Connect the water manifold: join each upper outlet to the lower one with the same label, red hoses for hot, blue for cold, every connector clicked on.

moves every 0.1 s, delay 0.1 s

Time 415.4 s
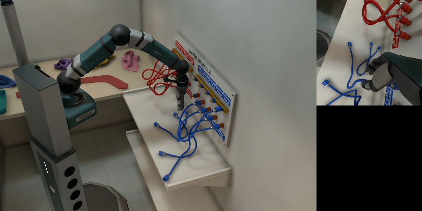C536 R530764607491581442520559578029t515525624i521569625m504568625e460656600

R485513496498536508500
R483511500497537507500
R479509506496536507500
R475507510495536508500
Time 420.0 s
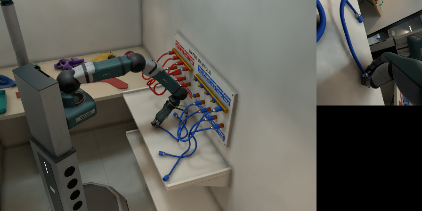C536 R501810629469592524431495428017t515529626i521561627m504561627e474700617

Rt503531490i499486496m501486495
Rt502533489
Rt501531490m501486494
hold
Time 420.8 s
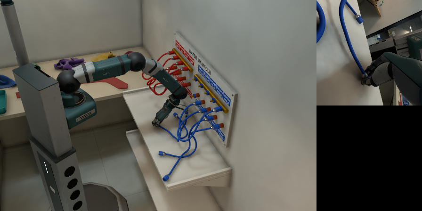C536 R501807629469592525432496427015t514530627i521560627m504560628e474699617

R502472495515488500500
R503484493519483500500
R504497493521481500500
R505504494521479500500
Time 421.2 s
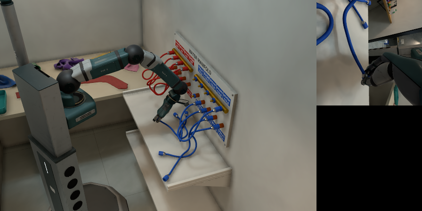C536 R502799627463585538447514417015t514530627i521560627m504560628e473687614

R505505494520479499500
R504506494520478498500
R504505495519477498500
R504505495518477498500
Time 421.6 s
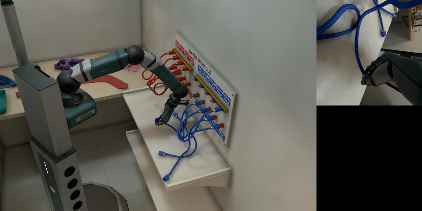C536 R503800625450572548475540412015t514530627i521560627m504560628e474685609

R504504495517477497500
R505503494517476497500
R506499493517475497500
R509490489516475496500
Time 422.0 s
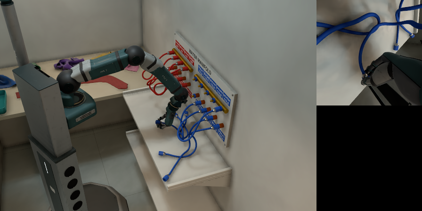C536 R505801622436562545505562422015t514530627i521560627m504560628e474685606

R512479483516476496500
R515467477515476496500
R517459473515475495500
R517455472514474495500
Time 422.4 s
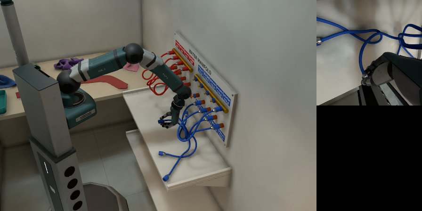C536 R510791614425557534534576445015t514530627i521560627m504560628e473679601

R517454472513474495500
R518454472512474495500
R518455473511473495500
R517455473510472495500
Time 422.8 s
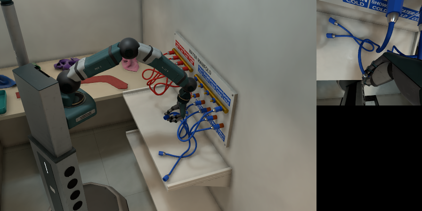C536 R518769600420559512557580481015t514530627i521560627m504560628e468666591

R516455473509472494500
R515456474508472494500
R515456474507472494500
R516456474506472494500
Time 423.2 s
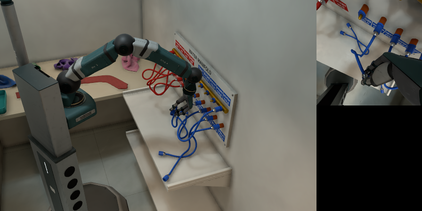C536 R524753589425565491564576512015t514530627i521560627m504560628e465661588

R515457475506472494500
R513461477505471495500
R512466480504471494500
R511476487503471494500
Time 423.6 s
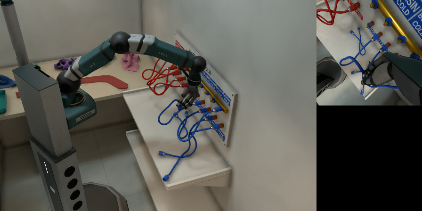C536 R531736578439573468559568544015t514530627i521560627m504560628e462657584

R509484492502471494500
R507492497501471495500
R506497499501471495500
R505499501500471494500
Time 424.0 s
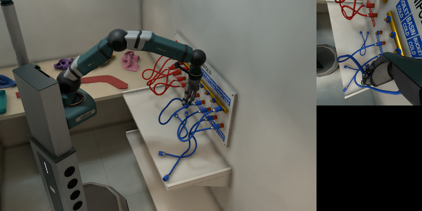C536 R536730574464578450541562567015t514530627i521560627m504560628e459654584

R505500501500472494500
R505500501499471494500
R505501500499471495500
R505500500498471494500
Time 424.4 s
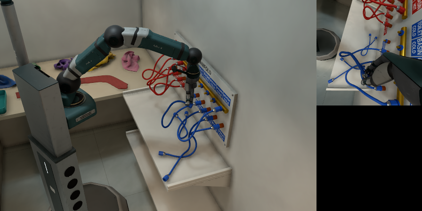C536 R539731574494580440515560579015t514530627i521560627m504560628e456650585

R505501499498471494500
R505500499497471494500
R505501499496472494500
R507500499496472494500
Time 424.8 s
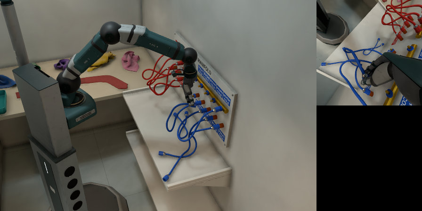C536 R543731574527577442487563577015t514530627i521560627m504560628e452646586

R511501500495473495500
R519500504496478496500
R526501507497485497500
R525501508499492498500
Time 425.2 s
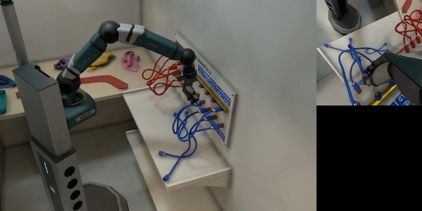C536 R550731575551571451466569564015t514530627i521560627m504560628e451645586

R518500506
R509499503500499500500
hold
hold
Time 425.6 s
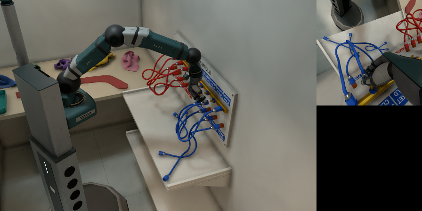C536 R556731577554570453464569562015t514530627i521560627m504560628e456650587

hold
hold
R500500500
R502500501500500497500
R505500503500500492500
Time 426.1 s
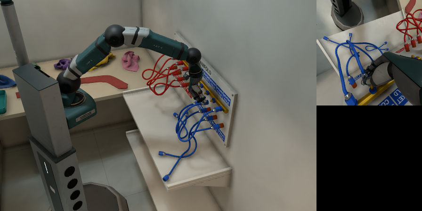C536 R556731577554570453464570562015t514530627i521560627m504560628e456650587

R507500505500500491500
R509501505
R510500504
R510500503500499501500
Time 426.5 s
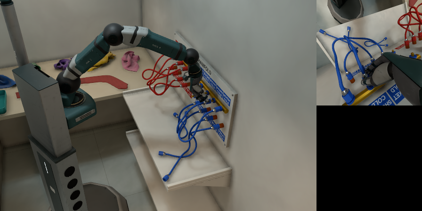C536 R560731579560565453470572562015t514530627i521560627m504560628e455649588

R509499502499496503500
R512497502498493506500
R515497502498492508500
R516497501498492508500
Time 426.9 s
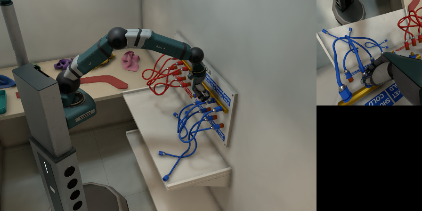C536 R563731580558568456461571559015t518532627i522563628m505561629e459654588

R515498501499494505500t494507495
R513499501t487505493
Rt481503492
Rt481511490
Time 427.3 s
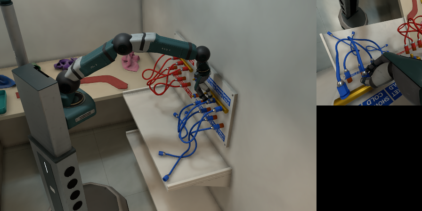C536 R564731580555572459452568555016t517531624i523563628m505560629e465661588

Rt484518492
Rt493518494
Rt512513499
Rt517511499
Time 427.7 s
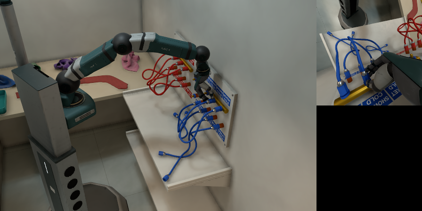C536 R564730580556572458453569555014t503534620i523564628m505561629e464660588

hold
Rt516510497
Rt512509497m500489495
R501501498t511510497 B500500500
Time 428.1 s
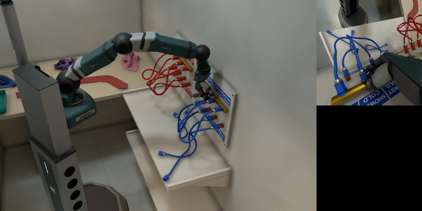C536 R566730582557571459453569555012t515533622i522564628m505557628e465660589

Rt508510497m500490496
Rt505511496i499484495
Rt502512496
Rt500512496i499485496m500492497
R502500496500501499500
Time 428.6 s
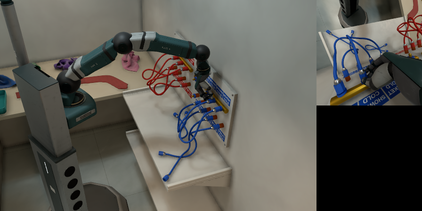C536 R565730582557571459453569555011t517533622i523562628m505556627e464660589

R500502493501505496500
R497503490502508493500
R495504489502508492500
R494504490502507494500
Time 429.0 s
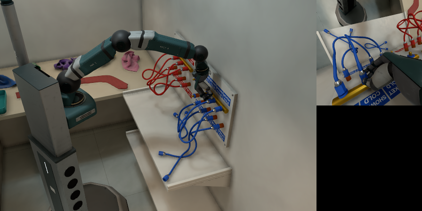C536 R565730582558569456460571558011t513533622i523562628m505557628e462656589

Rt507512496
R497502491t509512496
Rt512512496
Rt514511497
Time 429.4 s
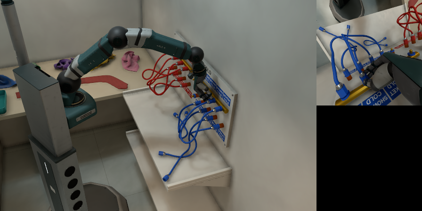C536 R564730581560566454467572561011t511533622i522560628m505557628e459653588

Rt509508498i499491497m500494497
Rt502502499i500497499m500498499
Rt498499500i500501500m500501500
Rt499496500i500503500m501503500
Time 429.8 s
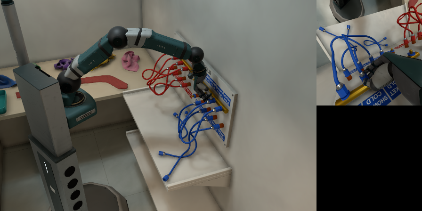C536 R564730581560566454467572561012t512532622i523561628m504558628e459653588

R495501492t500494500i500505499m501506499
R486495495501503500500t503487501i499512497m501515498
R475490496502507499500t504487502i499509498m500512497
R463491488504517496500t503495502i499504499m500507498
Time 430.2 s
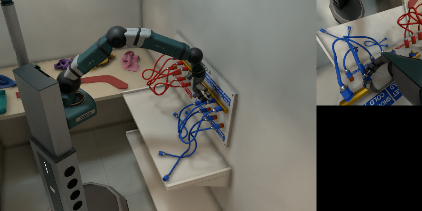C536 R561730579559566453468572562026t512526622i522567627m505566627e457651588

R458499477507527494500t502503501i499498500m499499499
R461509468509533494500t501506501m499496500
R467517465510535494500i500498500
R470525467511536494500m500498500
